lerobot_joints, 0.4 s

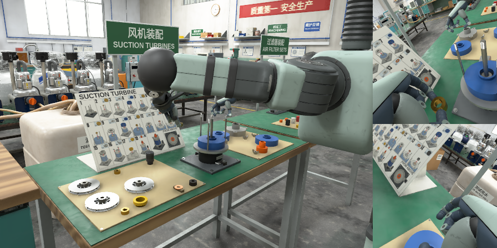R joints 100 40 61 64 27 -31 -61, 633 -208 118, -17 39 -90, 91 41 0, 28, tips 13 12 91, 13 67 92, 5 37 62, -8 34 55. L joints 100 50 79 93 43 -20 -65, 535 138 158, -25 -34 -91, -81 59 0, 9, tips 14 -24 91, 15 -53 92, 5 -38 52, -8 -36 47. Torso joints 743. Base. Camera -164 769 416, 70 -67 -26, -69 -73 1
{"right_j1.pos": 99.9, "right_j2.pos": 39.9, "right_j3.pos": 61.0, "right_j4.pos": 64.5, "right_j5.pos": 26.9, "right_j6.pos": -31.3, "right_j7.pos": -61.0, "right_grip.pos": 34, "right_thumb_x.pos": 13.4, "right_thumb_y.pos": 11.7, "right_thumb_z.pos": 90.8, "right_index_x.pos": 12.9, "right_index_y.pos": 67.2, "right_index_z.pos": 91.8, "right_middle_x.pos": 5.3, "right_middle_y.pos": 36.7, "right_middle_z.pos": 62.3, "right_ring_x.pos": -8.2, "right_ring_y.pos": 34.2, "right_ring_z.pos": 55.4, "left_j1.pos": 99.7, "left_j2.pos": 50.1, "left_j3.pos": 78.7, "left_j4.pos": 92.9, "left_j5.pos": 42.9, "left_j6.pos": -20.0, "left_j7.pos": -65.3, "left_grip.pos": 11, "left_thumb_x.pos": 14.4, "left_thumb_y.pos": -23.8, "left_thumb_z.pos": 90.6, "left_index_x.pos": 14.6, "left_index_y.pos": -52.9, "left_index_z.pos": 92.1, "left_middle_x.pos": 5.4, "left_middle_y.pos": -37.9, "left_middle_z.pos": 52.5, "left_ring_x.pos": -8.2, "left_ring_y.pos": -35.7, "left_ring_z.pos": 46.9, "t1.pos": 742.6, "forward.pos": 0.0, "left.pos": 0.0, "turn_left.pos": 0.0}

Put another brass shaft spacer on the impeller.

{"right_j1.pos": 92.2, "right_j2.pos": 37.1, "right_j3.pos": 60.0, "right_j4.pos": 54.5, "right_j5.pos": 20.9, "right_j6.pos": -34.5, "right_j7.pos": -62.9, "right_grip.pos": 35, "right_thumb_x.pos": 13.4, "right_thumb_y.pos": 11.6, "right_thumb_z.pos": 90.8, "right_index_x.pos": 12.8, "right_index_y.pos": 67.3, "right_index_z.pos": 91.8, "right_middle_x.pos": 5.3, "right_middle_y.pos": 36.7, "right_middle_z.pos": 62.4, "right_ring_x.pos": -8.2, "right_ring_y.pos": 34.2, "right_ring_z.pos": 55.5, "left_j1.pos": 100.9, "left_j2.pos": 40.9, "left_j3.pos": 83.1, "left_j4.pos": 97.5, "left_j5.pos": 44.6, "left_j6.pos": -16.3, "left_j7.pos": -57.6, "left_grip.pos": 0, "left_thumb_x.pos": 15.6, "left_thumb_y.pos": -35.5, "left_thumb_z.pos": 84.7, "left_index_x.pos": 16.7, "left_index_y.pos": -40.9, "left_index_z.pos": 86.0, "left_middle_x.pos": 5.4, "left_middle_y.pos": -37.9, "left_middle_z.pos": 52.4, "left_ring_x.pos": -8.2, "left_ring_y.pos": -35.7, "left_ring_z.pos": 46.9, "t1.pos": 744.1, "forward.pos": 0.0, "left.pos": -0.1, "turn_left.pos": 0.0}
